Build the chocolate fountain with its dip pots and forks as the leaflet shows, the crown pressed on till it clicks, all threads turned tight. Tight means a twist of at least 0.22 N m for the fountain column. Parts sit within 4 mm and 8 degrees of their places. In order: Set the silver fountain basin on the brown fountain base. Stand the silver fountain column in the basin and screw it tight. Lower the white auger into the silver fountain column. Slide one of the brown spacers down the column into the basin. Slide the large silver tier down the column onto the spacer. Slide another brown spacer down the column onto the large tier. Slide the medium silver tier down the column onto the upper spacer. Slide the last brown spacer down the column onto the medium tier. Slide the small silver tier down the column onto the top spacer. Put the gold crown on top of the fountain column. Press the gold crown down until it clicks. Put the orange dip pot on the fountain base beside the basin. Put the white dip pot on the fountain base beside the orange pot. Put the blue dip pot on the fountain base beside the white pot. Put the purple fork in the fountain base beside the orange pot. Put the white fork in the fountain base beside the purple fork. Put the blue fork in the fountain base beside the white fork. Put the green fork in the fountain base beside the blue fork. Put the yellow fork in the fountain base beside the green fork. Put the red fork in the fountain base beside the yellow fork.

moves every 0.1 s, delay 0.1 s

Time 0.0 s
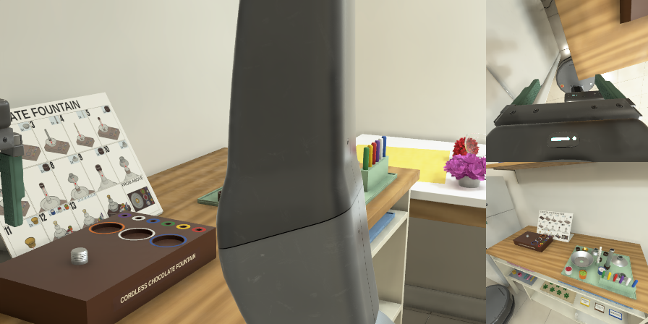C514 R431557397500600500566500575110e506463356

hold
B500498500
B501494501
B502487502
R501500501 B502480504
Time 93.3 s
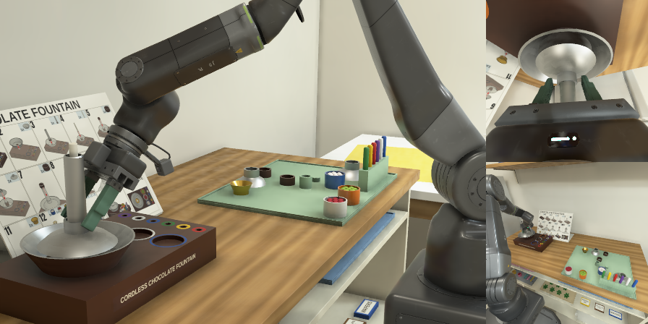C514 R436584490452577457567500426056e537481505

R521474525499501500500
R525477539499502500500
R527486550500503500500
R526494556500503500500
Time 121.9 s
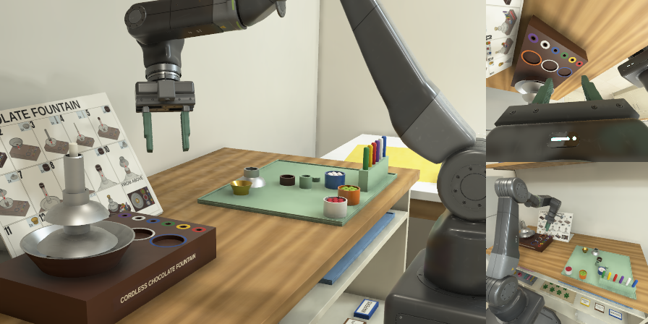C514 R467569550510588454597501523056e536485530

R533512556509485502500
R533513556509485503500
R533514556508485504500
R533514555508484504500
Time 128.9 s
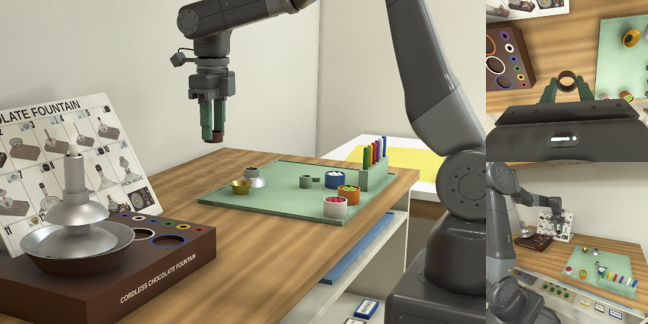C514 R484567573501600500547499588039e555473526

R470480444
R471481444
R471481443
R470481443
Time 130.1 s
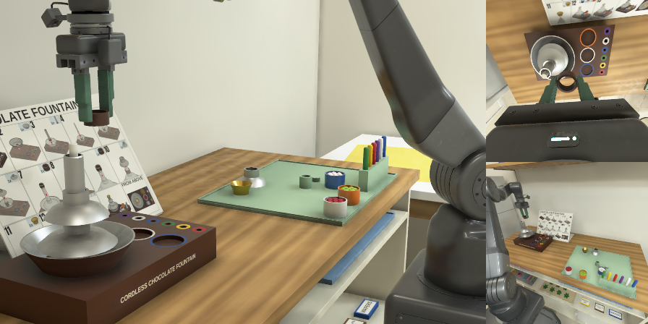C514 R441546499500600501547499588039e535483498

R488508475
R495510488
R500506497
R501502500
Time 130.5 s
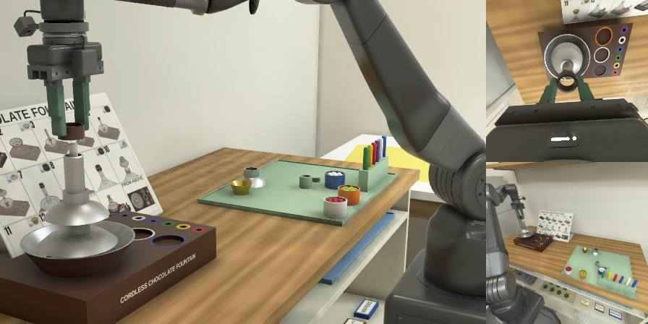C514 R436549489500600500547500588039e529489493

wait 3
R502499501
R503499502
hold
R502499502
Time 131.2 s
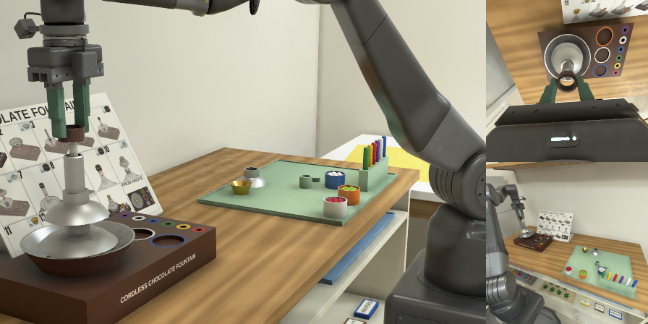C514 R436550489500600500547500588039e529489493

hold
hold
R502505500
R502512500499500500500
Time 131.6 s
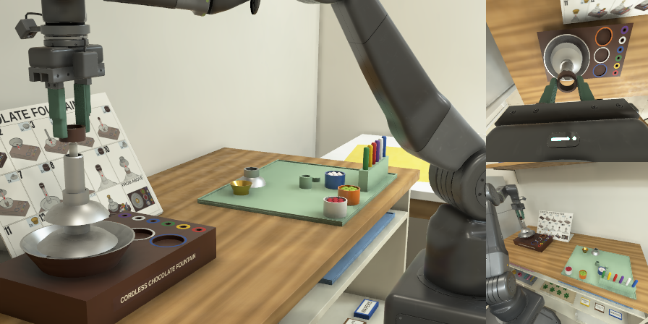C514 R436550490500600500547500588039e529489493

R501514500
R501514501
R501516500
R502519500
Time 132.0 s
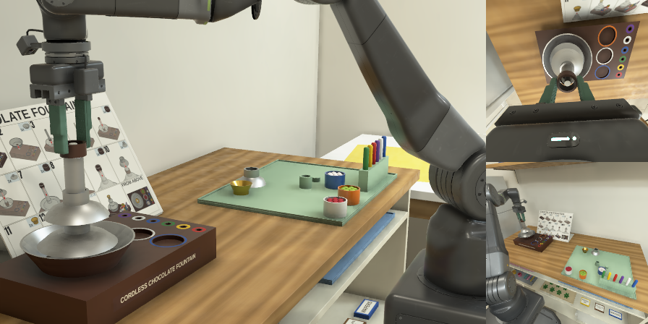C514 R436557490500600499547501588039e528489493

R501524500
R501526501
R501520501
R502511501500500500500
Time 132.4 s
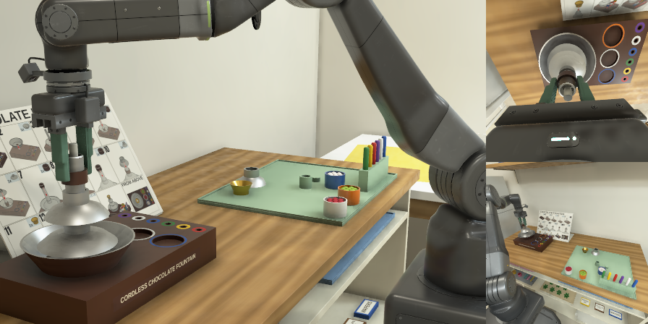C514 R436568490500600499547500588039e527490493

R502504500
hold
R501499500
hold
R502499501500500500517
hold
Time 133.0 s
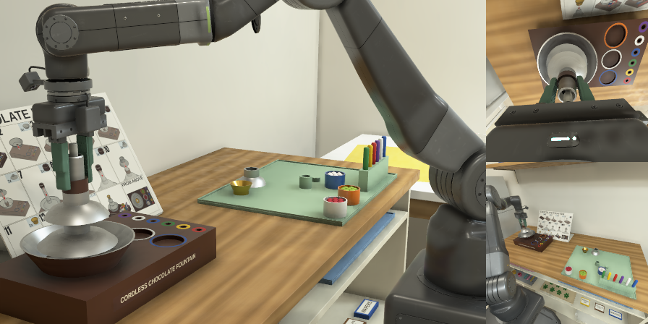C514 R436570490500600500547500588039e526491492

hold
hold
hold
R501499500
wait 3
R501490501
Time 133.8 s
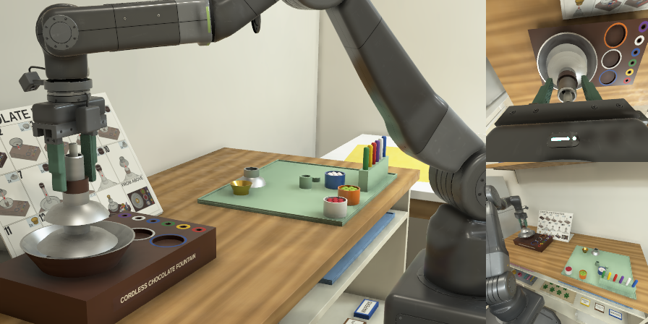C514 R436570490501600500547500588056e526491492

R501479501
R502463502
R504450506
R508446517
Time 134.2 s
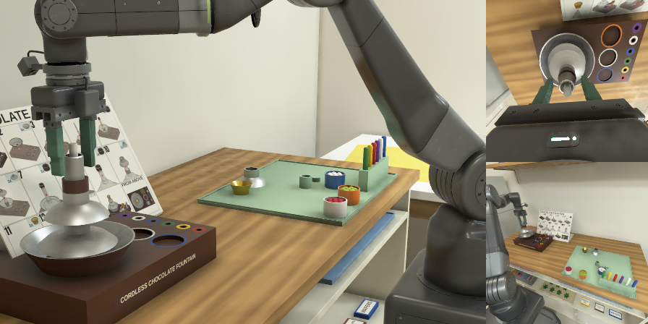C514 R436564490501600500547500588056e528489493

R513450529
R518463543
R523479554
R525494559
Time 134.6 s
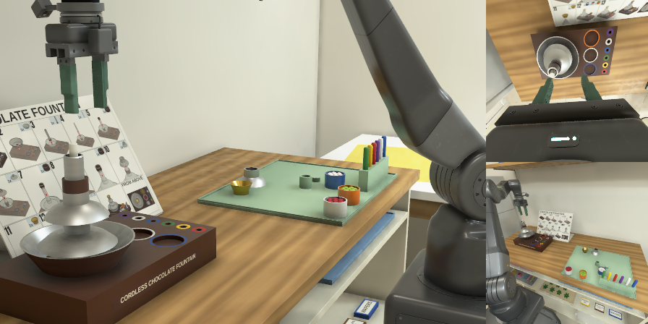C514 R441541502500600499547500588056e534484499

R525503559
R525509559
R525512559
R526515558
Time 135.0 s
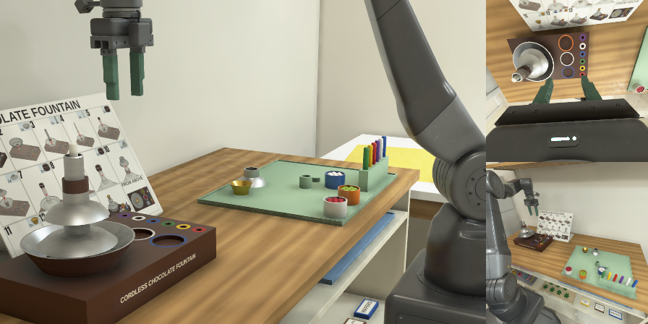C514 R452541527500600499547501588056e542478509

R525518557
R524519557
R524520557
R525521556
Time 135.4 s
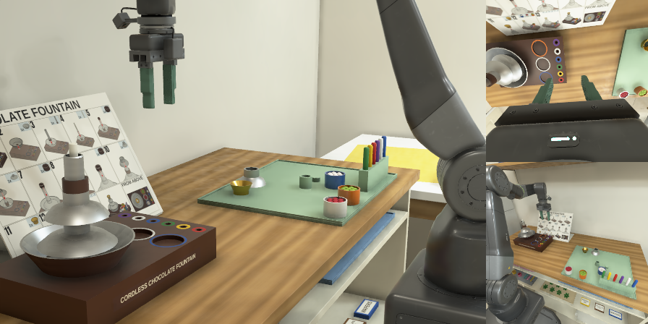C514 R463549553500600499547501588056e547476518

R524521556
R523522556
R524523555
R524523555
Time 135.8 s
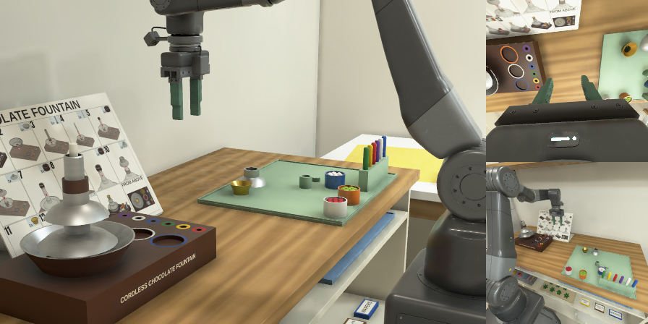C514 R472557574500600499547501588056e548477528

R523524555
R523524555
R523525554
R523525554
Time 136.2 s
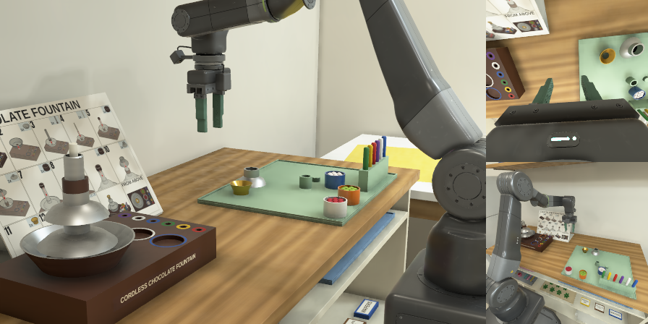C514 R483568599500600499547501588056e547481541

R523525554
R523525554501500501500
R523527553
R523527552
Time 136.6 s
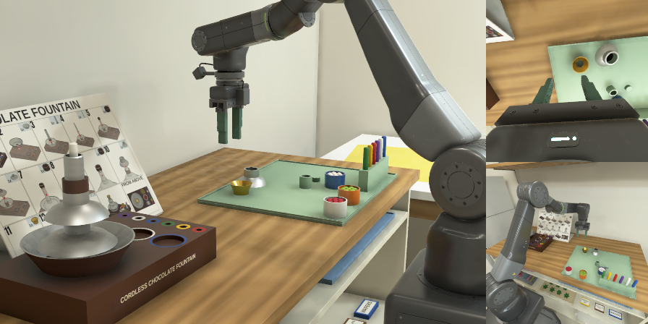C514 R495581626500600499547501588056e546489556

R521527550
R518526543
R515523534
R510517521
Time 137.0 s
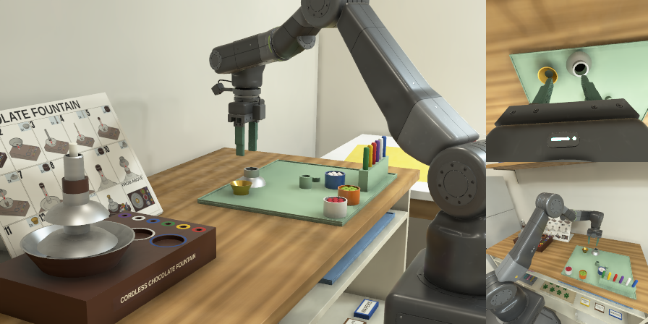C514 R504593647500600499547501588056e545501571

R505511510
R502505503
hold
hold
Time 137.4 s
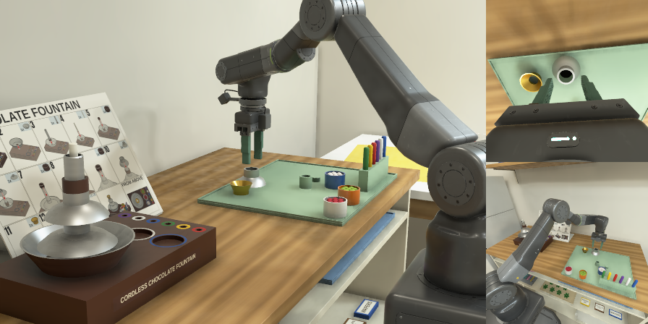C514 R507599654500600500547501588056e545506577

hold
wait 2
R499498497
R499498496
R499499497
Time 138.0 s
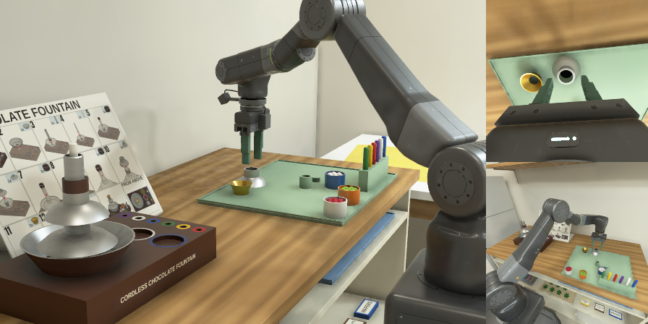C514 R507599654500600500547500588056e545506576

hold
hold
R501500499
R501507499
R501515499
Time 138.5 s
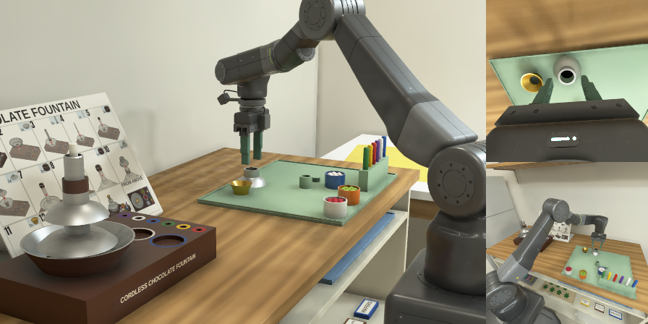C514 R507600653500600500547500588056e545506576

R500519498
R500517498
R501509499
hold
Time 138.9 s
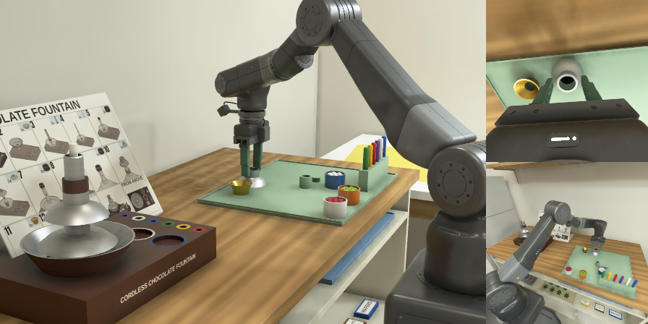C514 R507608653500600500547500588056e544509578

R500499499
R500499498500500500477
hold
hold
hold
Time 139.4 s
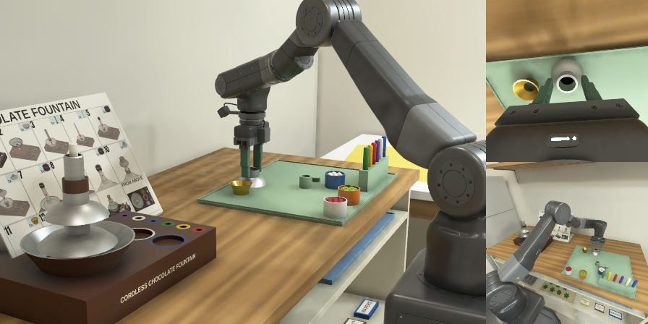C514 R507608653500600500547500588056e544509578

hold
hold
R500499499501500500492
hold
hold
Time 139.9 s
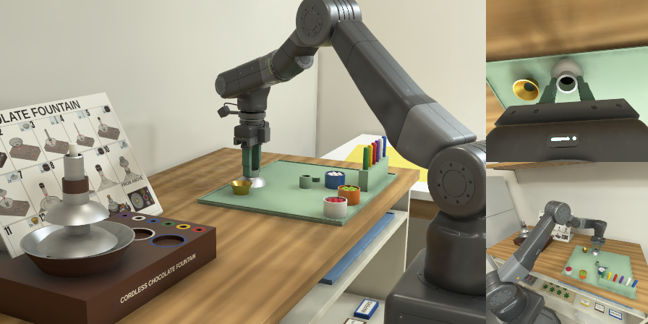C514 R507608653500600500547500588039e544509578

R500491498500500500500
R499481495
R494469483
R488463469
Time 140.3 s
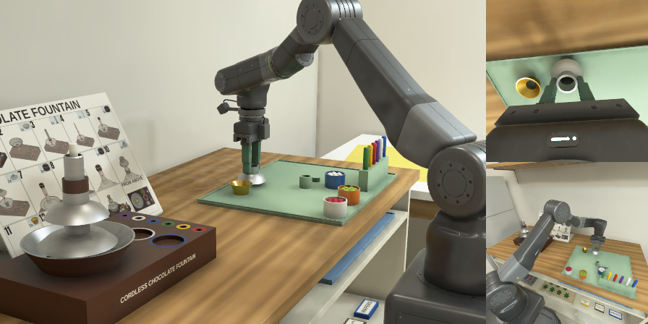C514 R506604653500600500547500588039e544507576

R483463456
R481467450
R479470446
R479472445
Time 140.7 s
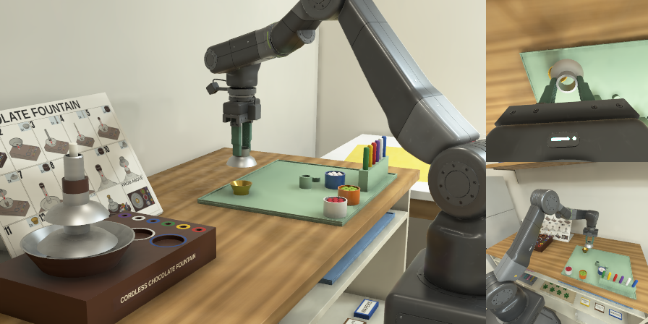C514 R500591639500600501547500588039e545494563

R479474444
R478475444
R478476444
R478477444
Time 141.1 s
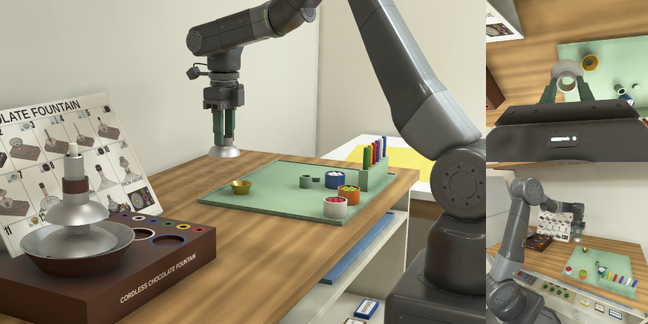C514 R489578612500600501547500588039e546484547

R478477444
R478477444
R478478443
R478479443
